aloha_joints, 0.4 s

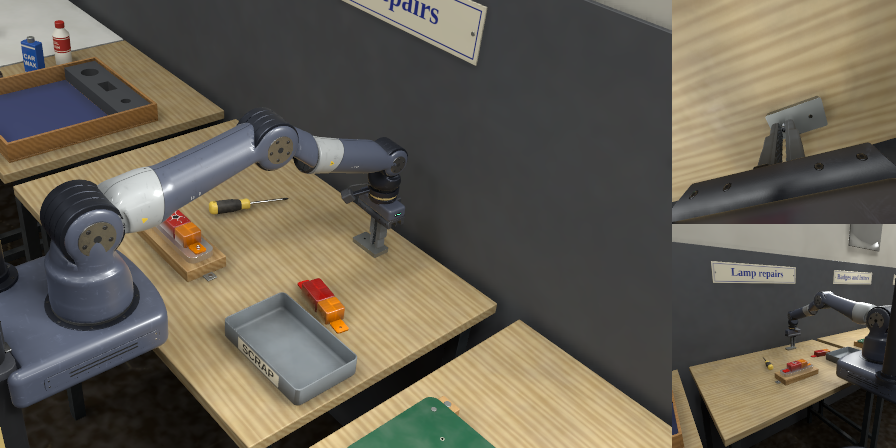R joints 3 85 22 0 72 0, 734 -40 30, 1 0 -100, 7 100 0, 8. Torso joints 589. Base. Camera -383 -1091 1136, 56 60 -57, 76 -64 8
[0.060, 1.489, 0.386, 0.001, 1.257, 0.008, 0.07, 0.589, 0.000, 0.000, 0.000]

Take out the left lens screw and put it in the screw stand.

[0.061, 1.497, 0.379, 0.001, 1.256, 0.008, 0.00, 0.589, 0.000, 0.000, 0.000]
